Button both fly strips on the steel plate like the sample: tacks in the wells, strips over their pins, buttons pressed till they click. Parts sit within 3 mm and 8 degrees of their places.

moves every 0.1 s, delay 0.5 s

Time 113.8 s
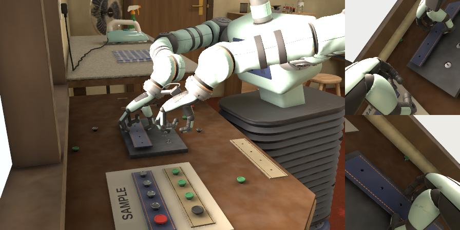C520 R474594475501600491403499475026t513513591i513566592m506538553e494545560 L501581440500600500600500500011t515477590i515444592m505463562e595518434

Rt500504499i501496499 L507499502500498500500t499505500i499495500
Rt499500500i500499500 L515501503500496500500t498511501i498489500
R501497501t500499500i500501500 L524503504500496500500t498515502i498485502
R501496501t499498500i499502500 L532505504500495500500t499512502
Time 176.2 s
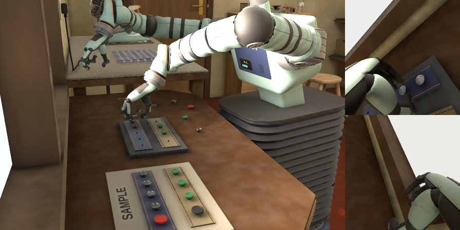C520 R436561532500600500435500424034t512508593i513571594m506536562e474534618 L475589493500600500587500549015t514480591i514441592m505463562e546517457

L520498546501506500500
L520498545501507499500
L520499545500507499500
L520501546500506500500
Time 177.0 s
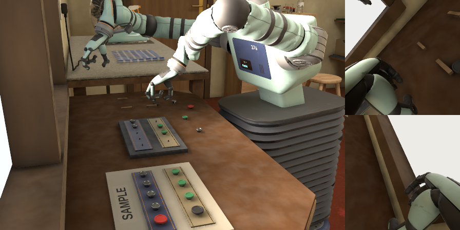C520 R436561532500600500435500424034t512508593i513571594m506536562e474534618 L489588529500600500595500532015t514480590i514442592m505463562e536512474

L507503515501504500500
L504501507
L502500501500501500500
hold
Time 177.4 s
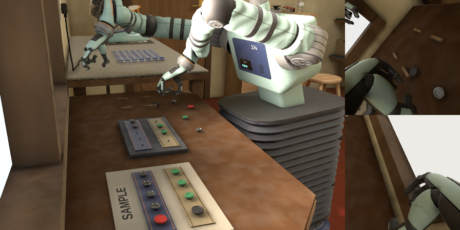C520 R436561532500600500435500424034t512508593i513571594m506536562e474534618 L497589549500600500597500524015t514480590i514442592m505463562e530511489

hold
L501498500
hold
L502502500
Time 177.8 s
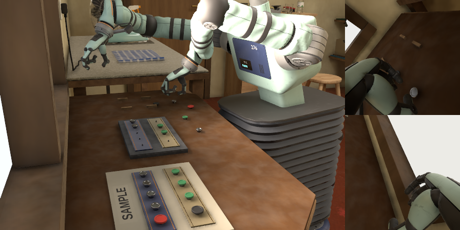C520 R436561532500600500435500424034t512508593i513571594m506536562e474534618 L500592556500600500598500518015t514480590i514442592m505463562e528513495

L502509501
L501513502501500500500
L501512501
L501508500
L501504500
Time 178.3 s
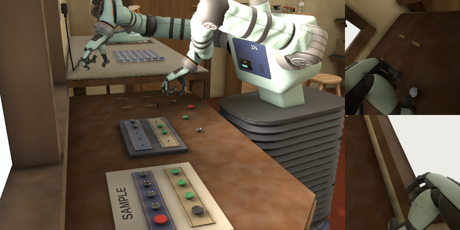C520 R436561532500600500435500424034t512508593i513571594m506536562e474534618 L500592556500600500598500517015t514480590i514442592m505463562e528513495

L502502500
hold
hold
hold
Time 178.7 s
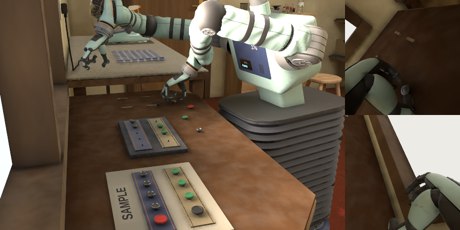C520 R436561532500600500435500424034t512508593i513571594m506536562e474534618 L500598557500600500598500517015t514480590i514442592m505463562e527517496

Lt501495500i501505500
hold
Lt500496500i500505500
Lt500498500i500505500
Li501505500
Lt499502499i500501499
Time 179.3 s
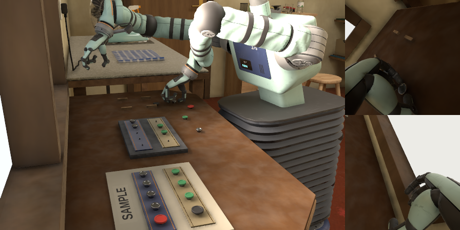C520 R436561532500600500435500424034t512508593i513571594m506536562e474534618 L500599557500600500598500517015t514480590i514442592m505463562e526518496

Lt500499498i501502498m500500498
Lt500498498i500502498m500500497
L501496500t501496499i501503499
L501492500i500503499m500500497
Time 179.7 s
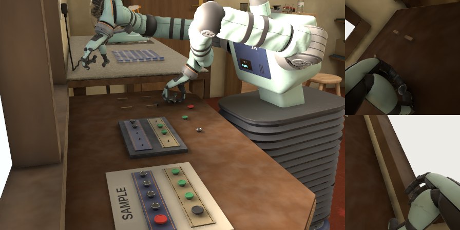C520 R436561532500600500435500424034t512508593i513571594m506536562e474534618 L500599557500600500598500517007t515475591i515448592m505463562e526518496

L501488500
L501485499t500499500i500502500m500500497
L499483493
L495483482
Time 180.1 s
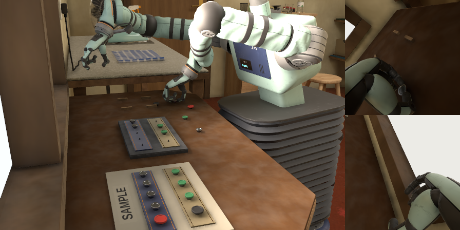C520 R436561532500600500435500424034t512508593i513571594m506536562e474534618 L500599557500600500598500517007t514475589i515449591m505463560e526517496

L491484469
L489488459
L486492453
L485496451t500498499i501504498m500500501
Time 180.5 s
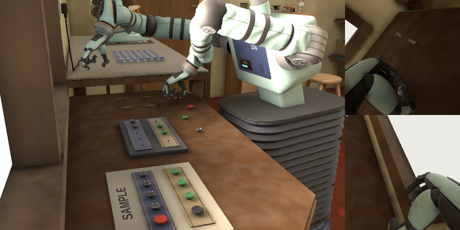C520 R436561532500600500435500424034t512508593i513571594m506536562e474534618 L500594557500600500598500518006t515475590i515449591m506463558e527515496

L485498450t500497499
L485498450m500500499
L485498450t500496499i500504498
L485499450
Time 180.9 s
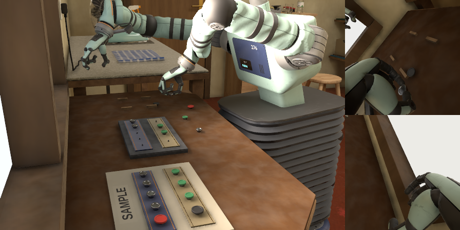C520 R436561532500600500435500424034t512508593i513571594m506536562e474534618 L496588545500600501598500517007t515475590i515449592m506463556e532512482

L485499450m500499498e523505474
L485498450e522504478
L485498451
L485499450
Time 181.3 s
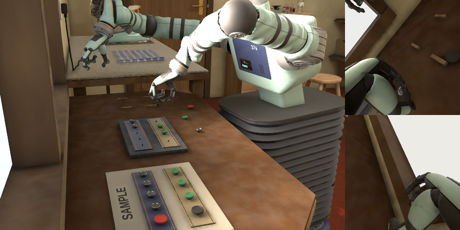C520 R436561532500600500435500424034t512508593i513571594m506536562e474534618 L489588520500600501598500517006t515475590i515449592m506463556e544516459

L486499454
L489501461
L491502470
L494503479
